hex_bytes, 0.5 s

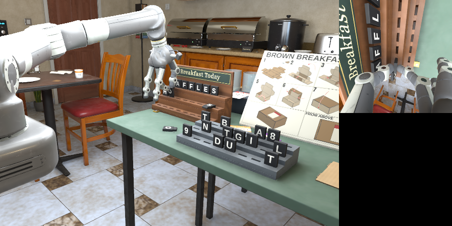R 2 228 1150, 23 95 23, -67 33 -67, 5, tips 0 -16 176, 30 111 168, 0 13 179, -30 110 168. Base. Camera 340, 0 29 96, 100 -1 0

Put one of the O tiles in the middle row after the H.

7FB7B886288E80F818FFF800800800800800800800800800800800800800800800
